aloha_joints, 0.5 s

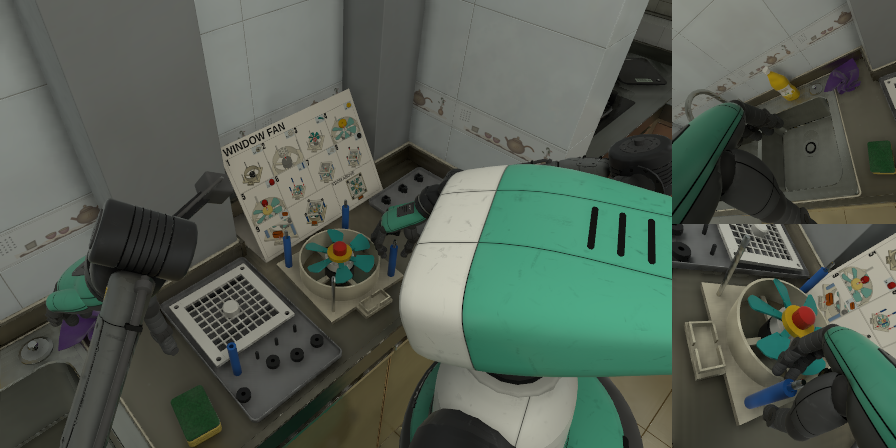R joints 78 116 -97 125 97 -30 -22, 336 -418 869, 1 0 -100, 92 38 0, 31, tips 15 24 125, 24 69 126, 6 70 126, -10 41 63, -21 39 57. L joints 106 49 -50 114 81 -114 57, 424 172 1247, 0 0 -100, -100 0 0, 96, tips 15 12 123, 21 -106 124, 4 -106 125, -13 -107 122, -28 -104 102. Torso joints 254. Base. Camera 59 356 1719, 35 -64 -69, -87 -49 1
[1.858, 0.853, -0.877, 1.995, 1.409, -1.983, 1.001, 1.00, 0.015, 0.012, 0.123, 0.021, -0.106, 0.124, 0.004, -0.106, 0.125, -0.013, -0.107, 0.122, -0.028, -0.104, 0.102, 1.367, 2.025, -1.700, 2.186, 1.693, -0.526, -0.392, 0.32, 0.015, 0.024, 0.125, 0.024, 0.069, 0.126, 0.006, 0.070, 0.126, -0.010, 0.041, 0.063, -0.021, 0.039, 0.057, 0.254, 0.000, 0.000, 0.000]

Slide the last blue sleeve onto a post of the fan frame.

[1.858, 0.854, -0.876, 1.995, 1.409, -1.983, 1.001, 1.00, 0.015, 0.012, 0.123, 0.021, -0.106, 0.124, 0.004, -0.106, 0.125, -0.013, -0.107, 0.122, -0.028, -0.104, 0.102, 1.375, 2.045, -1.666, 2.202, 1.711, -0.563, -0.390, 0.32, 0.015, 0.024, 0.125, 0.024, 0.070, 0.126, 0.006, 0.069, 0.126, -0.010, 0.041, 0.065, -0.021, 0.039, 0.059, 0.254, 0.000, 0.000, 0.000]
